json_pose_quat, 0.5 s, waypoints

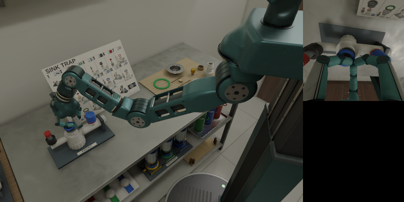R 638 72 126, -6 -4 -100, -84 -54 7, 5, tips 0 -11 136, 10 6 135, -9 5 135. Base. Camera 171 529 783, 21 -70 -68, -96 -27 -2
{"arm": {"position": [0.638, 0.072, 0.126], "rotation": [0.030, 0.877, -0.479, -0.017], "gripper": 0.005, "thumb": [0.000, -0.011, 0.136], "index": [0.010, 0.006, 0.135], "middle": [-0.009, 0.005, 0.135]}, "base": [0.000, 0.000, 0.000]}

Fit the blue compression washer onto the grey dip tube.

{"arm": {"position": [0.638, 0.070, 0.122], "gripper": 0.000, "thumb": [0.000, -0.007, 0.132], "index": [0.010, 0.003, 0.134], "middle": [-0.009, 0.002, 0.135]}, "base": [0.000, 0.000, 0.001]}
